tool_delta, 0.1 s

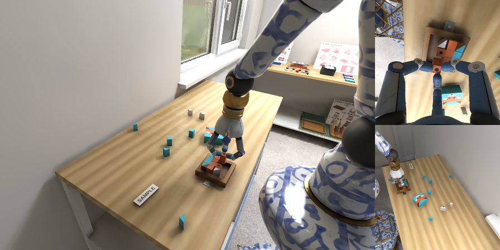R 142 417 500, -2 100 -2, -68 0 73, 19, tips 0 -18 133, 15 8 133, -15 8 133. Base. Camera 489, 3 52 85, 100 -5 0

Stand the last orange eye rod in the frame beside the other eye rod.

R500500516500500500485t500501499i497498498m503499498
